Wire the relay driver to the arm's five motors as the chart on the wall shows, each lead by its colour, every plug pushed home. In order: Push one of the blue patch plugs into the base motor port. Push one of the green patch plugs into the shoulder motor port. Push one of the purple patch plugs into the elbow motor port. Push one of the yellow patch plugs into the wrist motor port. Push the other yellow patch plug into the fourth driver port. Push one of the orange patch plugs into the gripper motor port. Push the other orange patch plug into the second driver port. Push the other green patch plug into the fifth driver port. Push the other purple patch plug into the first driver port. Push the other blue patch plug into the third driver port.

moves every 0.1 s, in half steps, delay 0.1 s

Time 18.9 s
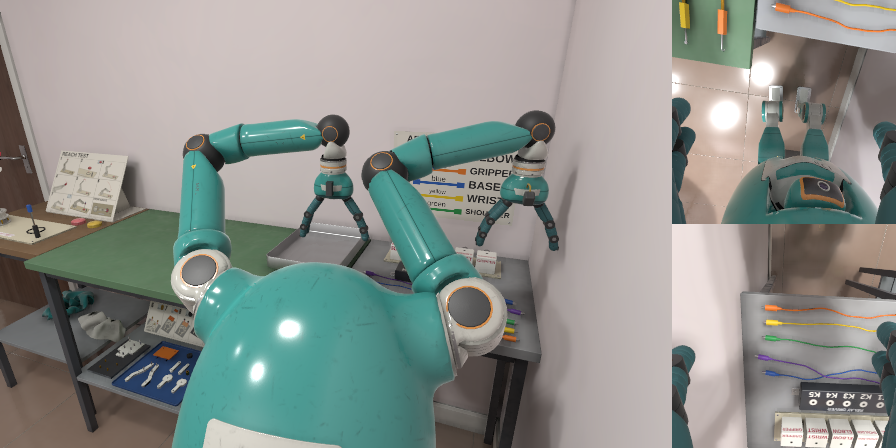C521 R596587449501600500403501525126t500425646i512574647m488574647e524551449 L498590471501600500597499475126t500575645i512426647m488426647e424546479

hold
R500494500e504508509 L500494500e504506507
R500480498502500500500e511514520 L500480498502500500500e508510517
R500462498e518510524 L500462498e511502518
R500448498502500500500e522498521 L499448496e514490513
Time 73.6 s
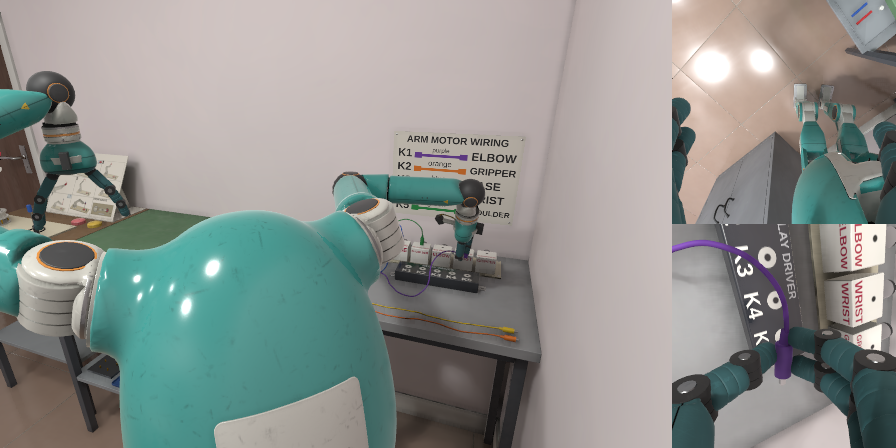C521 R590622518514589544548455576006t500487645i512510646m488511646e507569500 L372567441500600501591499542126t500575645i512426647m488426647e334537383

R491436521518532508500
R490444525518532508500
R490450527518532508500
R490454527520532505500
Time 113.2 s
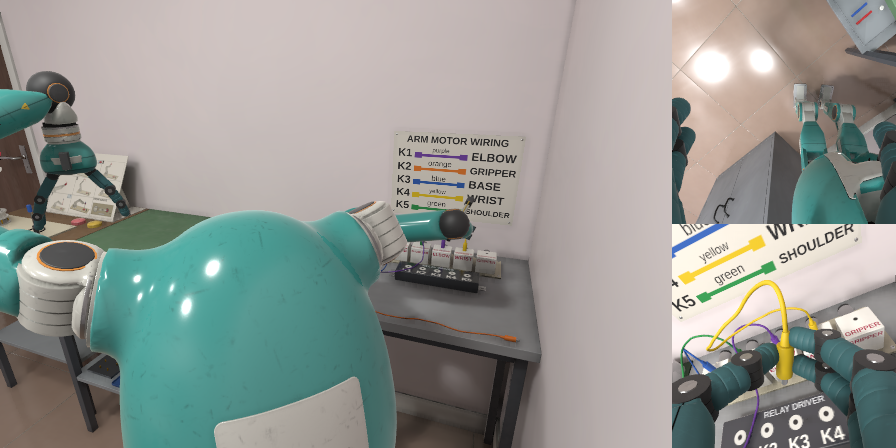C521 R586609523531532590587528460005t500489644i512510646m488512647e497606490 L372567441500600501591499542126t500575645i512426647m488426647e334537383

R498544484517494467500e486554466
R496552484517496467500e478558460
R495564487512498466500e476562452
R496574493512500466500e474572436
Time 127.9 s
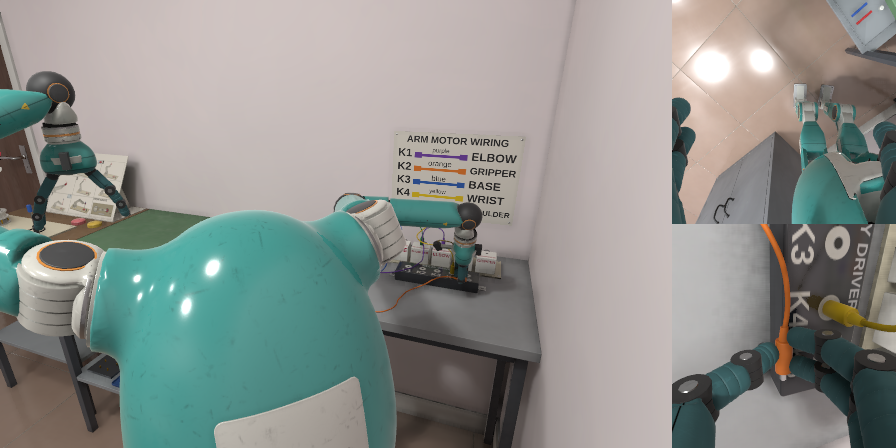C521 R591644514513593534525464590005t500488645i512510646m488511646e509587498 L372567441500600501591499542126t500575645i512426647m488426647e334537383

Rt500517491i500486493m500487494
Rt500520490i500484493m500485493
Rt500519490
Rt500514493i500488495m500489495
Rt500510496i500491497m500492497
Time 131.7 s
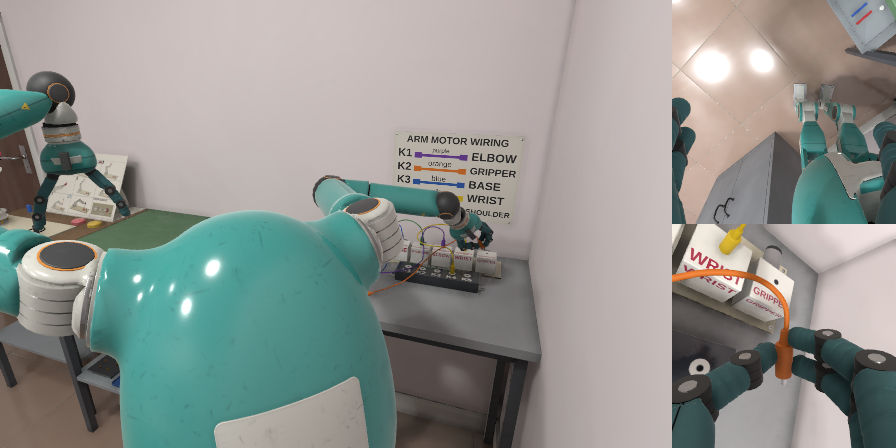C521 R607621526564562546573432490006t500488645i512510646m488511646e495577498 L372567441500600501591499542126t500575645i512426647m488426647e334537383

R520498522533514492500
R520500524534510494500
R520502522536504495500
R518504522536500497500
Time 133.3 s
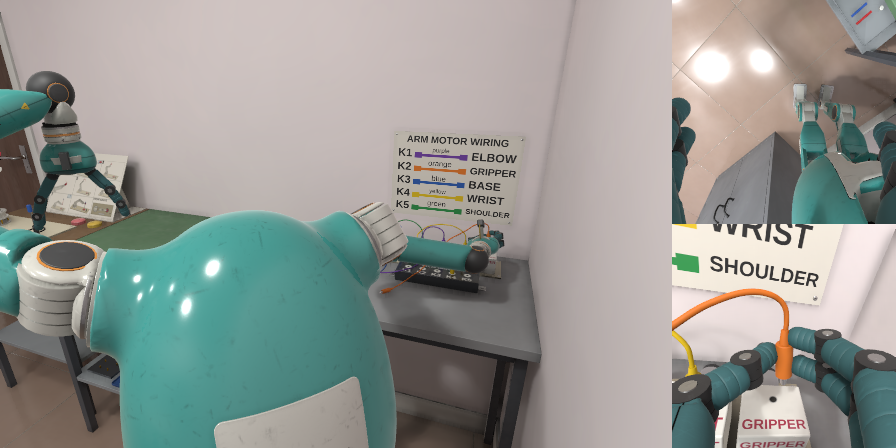C521 R619626544544506590589481458006t500488645i512510646m488511646e521609491 L372567441500600501591499542126t500575645i512426647m488426647e334537383

R507522511518484514500e536546471
R505526505512490507500e524544471
R500520502e512528481
R500508500502498501500
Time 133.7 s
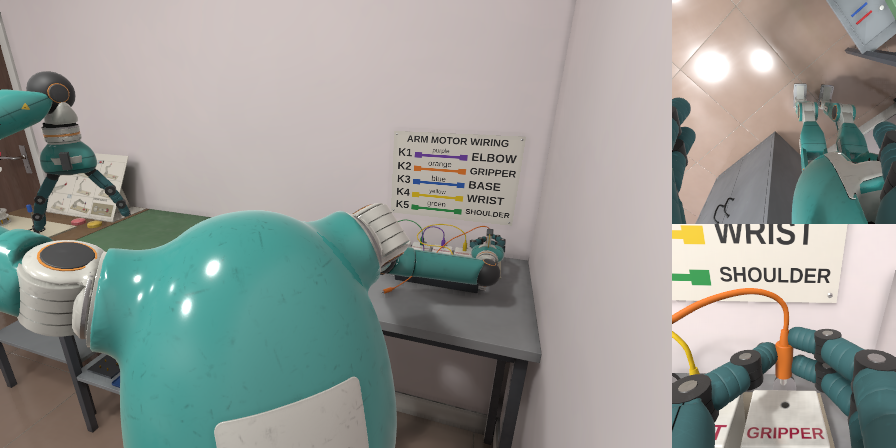C521 R620630546534498594594493466006t500488645i512510646m488511646e527617485 L372567441500600501591499542126t500575645i512426647m488426647e334538383

R500500500500500502500
hold
hold
R502504500498500499500
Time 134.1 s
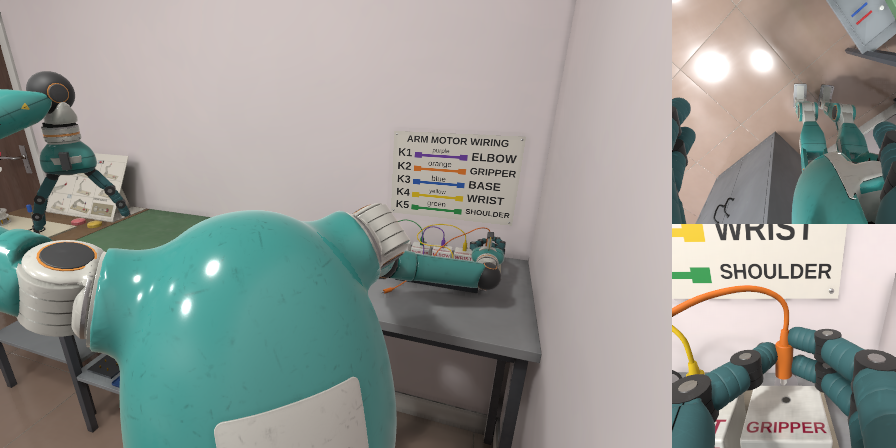C521 R620631546534498594594494466006t500488645i512510646m488511646e527617485 L372567441500600501591499542126t500575645i512426647m488426647e334537383

R504512499e502516489
R503516497498502499500e500522484
R500518498e498522484
R500514500e502514489
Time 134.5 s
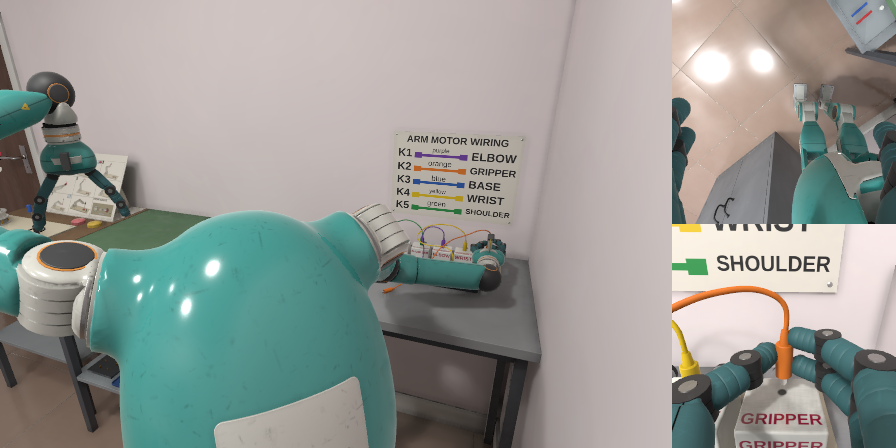C521 R620633546535499594594493465006t500488645i512510646m488511646e527620482 L372567441500600501591499542126t500575645i512426647m488426647e334537383

R500514500
R500512500
R500516500
R500522500t500517491i500486494m500487494
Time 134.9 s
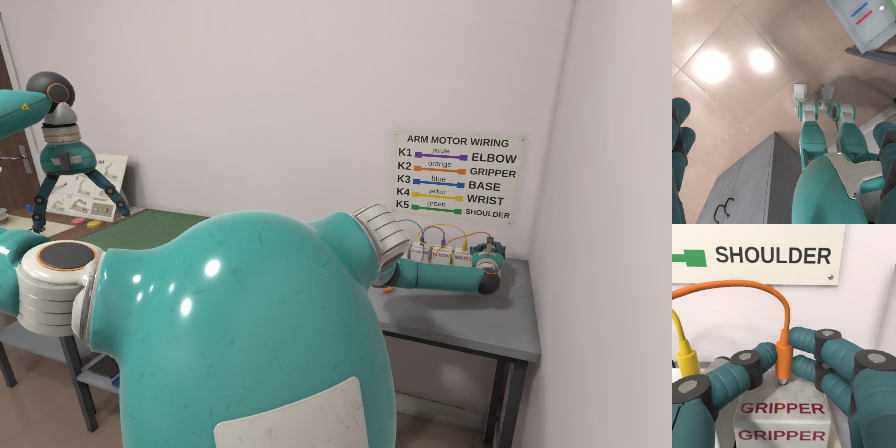C521 R620635546535499594594493465006t500488645i512510646m488511646e527622481 L372567441500600501591499542126t500575645i512426647m488426647e334537383

R500526500t500520490i500485493m500485493
R500528500t500522488i500483492m500483492
R500528500t500523487i500482491e501516487
R500524500
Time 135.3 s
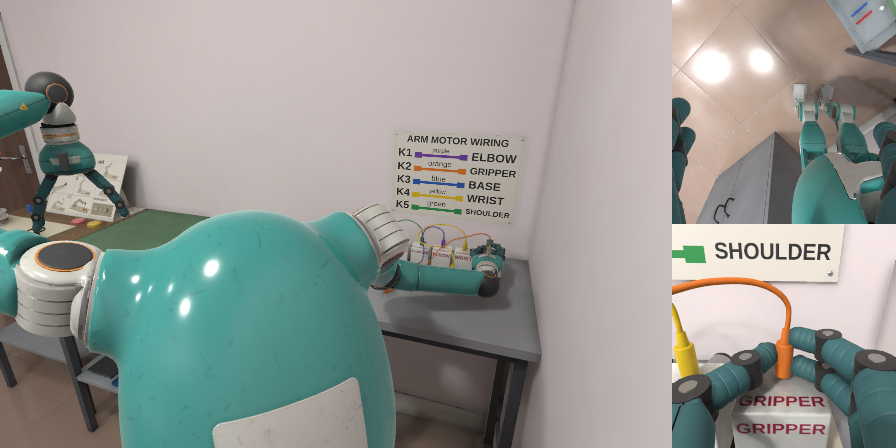C521 R620637546535498594593493465006t500488645i512510646m488511646e528623480 L372567441501600501591499542126t500575645i512426647m488426647e334537383

R500522498496500501500t500523488
hold
hold
Ri500482492
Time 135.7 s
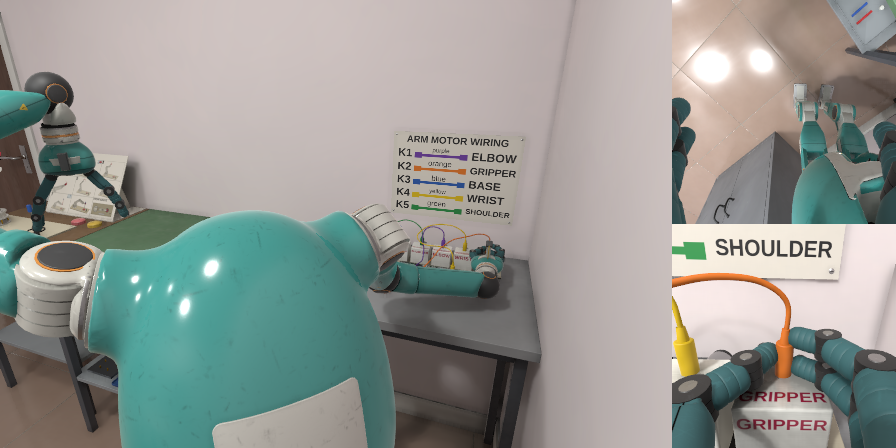C521 R620637546535498594593492465006t500488645i512510646m488511646e528624479 L372567441501600501591499542126t500575645i512426647m488426647e334537383

R500512500t500519490i500485493m500485494
R502504500t500508496i500495498m500495498
R502502500t500496500i500505500m500505500
R499502494t500492501i500509501m500508501
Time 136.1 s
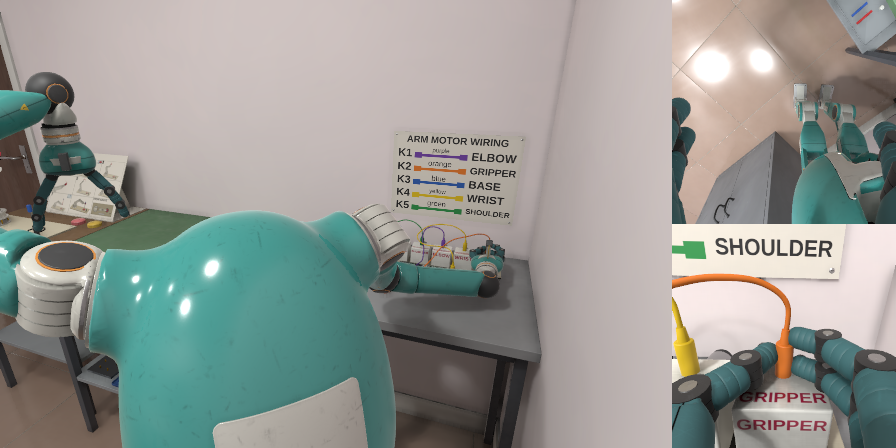C521 R620637546535499594594492465007t500487645i512511646m488511646e527624480 L372567441500600501591499542126t500575645i512426647m488426647e334537383

R491502471t500492501i500509501m500509501
R482500451499500502500i500507501m500508501
R476490450488504511500t500498500i500502500
R472476462480508519500m500503500
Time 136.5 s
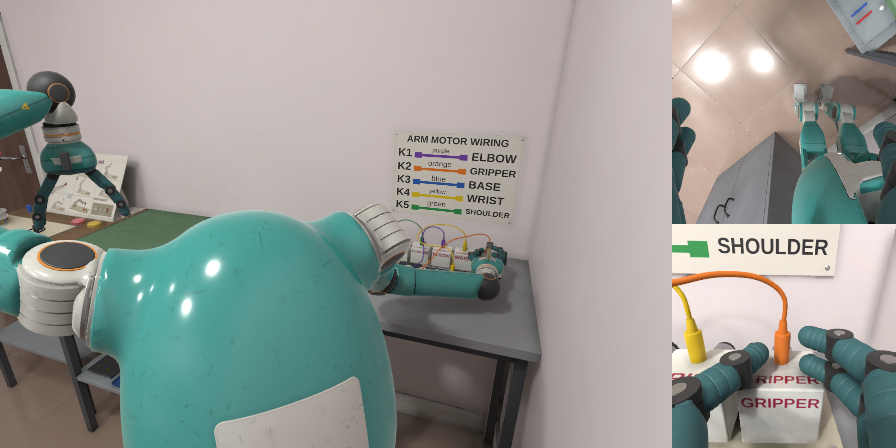C521 R618637539535502594593494465024t500479646i512520647m488521647e522626479 L372567441500600501591499542126t500575645i512426647m488426647e334537383

R466468469475510523500m500501500e450466531
R460470473473510523500m500498500e448458533
R455468474473512525500m500497500e448452533
R451468475473512525500e449450529
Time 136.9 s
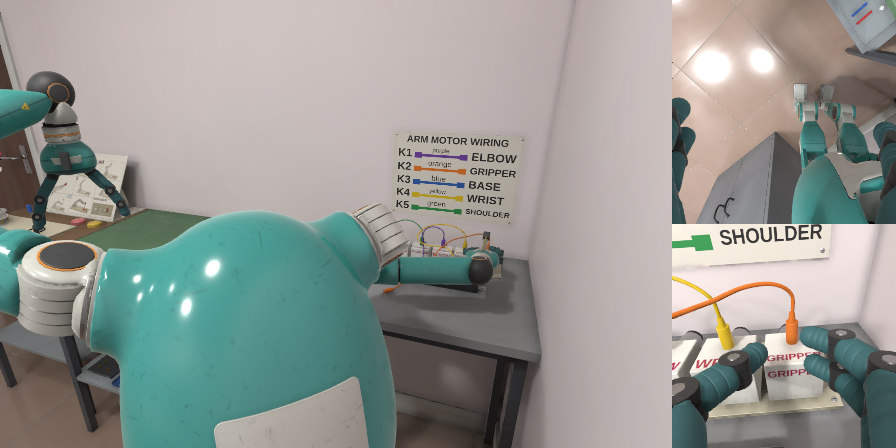C521 R612632533539522589591500460024t500479645i512520647m488522647e514620484 L372567441500600501591499542126t500575645i512426647m488426647e334537383

R444470475473512523500e449446527
R440470475473512523500
R437472478475512525500
R436470481475512525500
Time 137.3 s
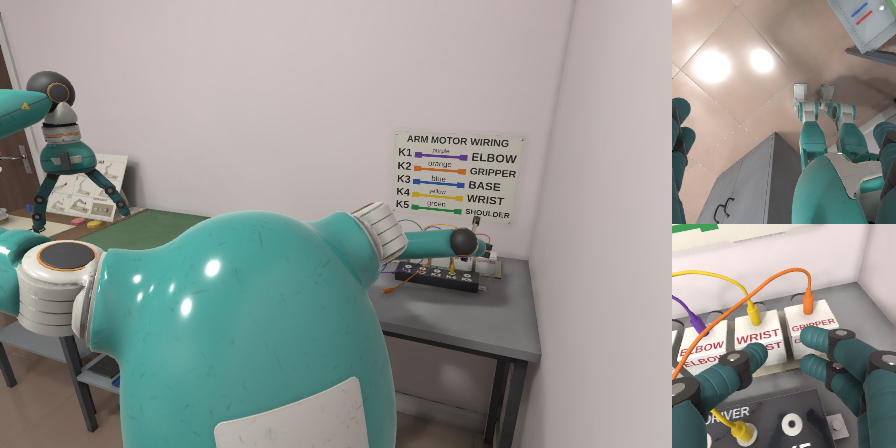C521 R598625526541548577586508449023t500480645i512520647m488519647e499605491 L372567441500600501591499542126t500575645i512426647m488426647e334537383

R432474482473512523500
R429476480473512523500
R425478481473514523500
R425480481473514525500
